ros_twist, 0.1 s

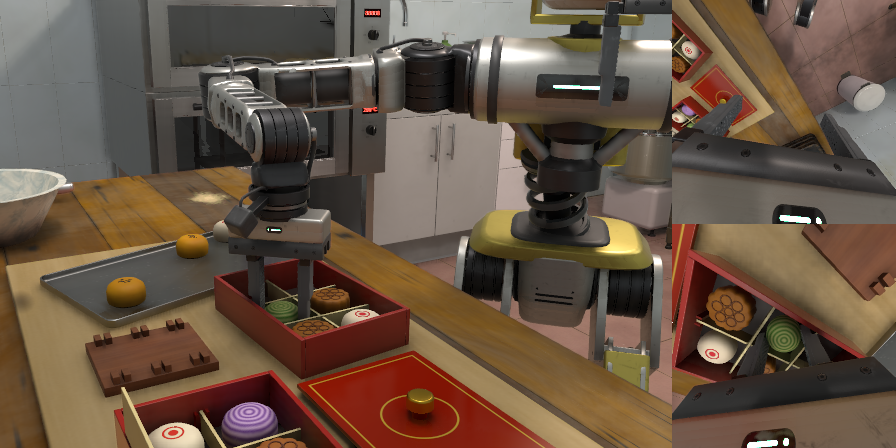R 406 -328 44, 0 0 -100, 9 -100 0, 45. L 398 68 312, 0 0 -100, 0 100 0, 110. Base. Camera 1115 -53 386, -92 -27 -30, -28 96 1

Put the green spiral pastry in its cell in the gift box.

right_twist: {linear: {x: 0.000, y: 0.000, z: 0.000}, angular: {x: 0.00, y: 0.00, z: 0.00}}
right_gripper: {position: 0.059}
left_twist: {linear: {x: 0.000, y: 0.000, z: 0.000}, angular: {x: 0.00, y: 0.00, z: 0.00}}
left_gripper: {position: 0.110}
cmd_vel: {linear: {x: 0.000, y: 0.000}, angular: {z: 0.00}}
